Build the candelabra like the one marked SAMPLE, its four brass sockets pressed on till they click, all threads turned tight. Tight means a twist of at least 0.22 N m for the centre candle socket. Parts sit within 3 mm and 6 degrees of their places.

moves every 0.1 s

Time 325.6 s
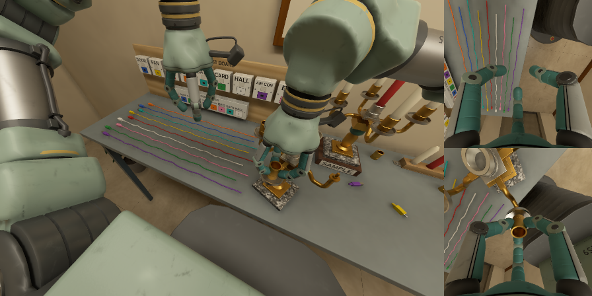C547 R529568297500600497474497403018t500484644i516510645m485509645e596522283 L484548325500600500523500403046t500531646i527484646m473484647e416505326

R501507499t500536473i458475458m542476457
R501503499i458475457m542475456
R501499498
R501496498
R500495498
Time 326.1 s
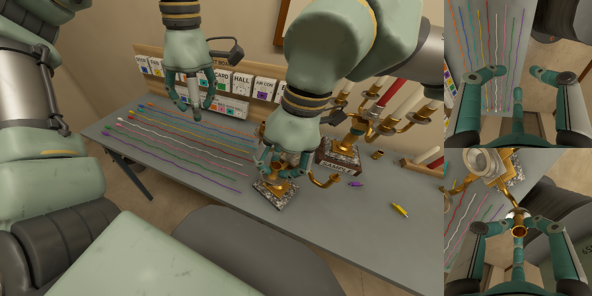C547 R529568297500600497474497403018t500484644i516510645m485509645e596522282 L484548325500600500523500403046t500531646i527484646m473484647e416505325

R500495498
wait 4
R500498498
hold
R499499499
R498499500
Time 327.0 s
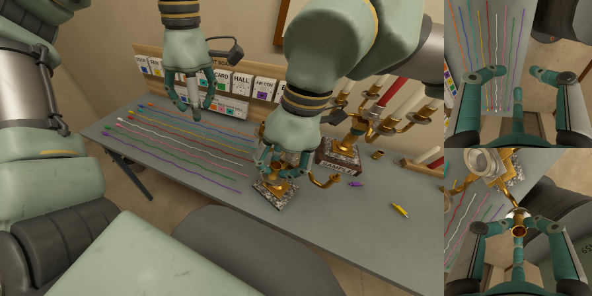C547 R529567297500600497474497403018t500484645i516510645m485509645e595521282 L484547325500600500523500403046t500531646i527485646m473484647e416505325

R498498501
R498498501
hold
hold
hold
